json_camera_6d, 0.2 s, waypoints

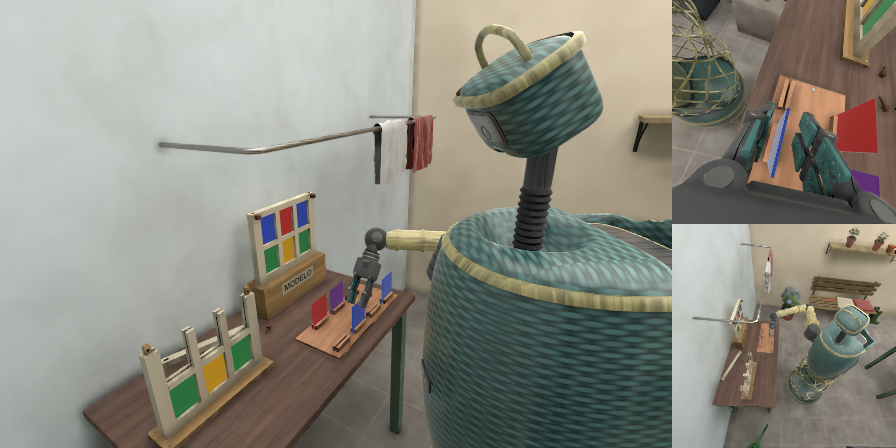R 76 269 1250, -31 93 -21, -83 -16 54, 35. Base. Camera 801, -3 -94 -34
{"arm": {"position": [0.076, 0.269, 1.250], "rotation": [-0.463, -0.340, -0.819, -0.829, -0.160, 0.535], "gripper": 0.035}, "base": [0.000, 0.000, 0.000]}

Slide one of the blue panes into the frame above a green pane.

{"arm": {"position": [0.076, 0.277, 1.252], "rotation": [-0.462, -0.339, -0.819, -0.829, -0.163, 0.535], "gripper": 0.035}, "base": [0.000, 0.000, 0.000]}
